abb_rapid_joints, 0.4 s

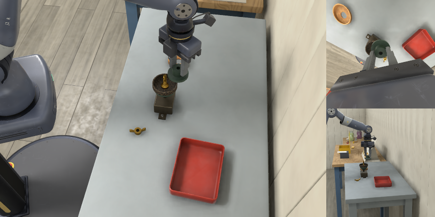R joints 12 38 75 0 68 -40, 547 -103 190, 0 0 -100, 47 -88 0, 33. Torso joints 528. Camera 339 -721 904, 15 56 -81, 96 -26 -1
MoveAbsJ [12.0,37.6,74.8,0.1,67.8,-40.2], vmax, fine, tool0;
g_MoveTo 33.1;
Set_torso [527.9];

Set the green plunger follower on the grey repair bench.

MoveAbsJ [14.6,51.6,60.8,0.1,67.6,-42.8], vmax, fine, tool0;
g_MoveTo 0.0;
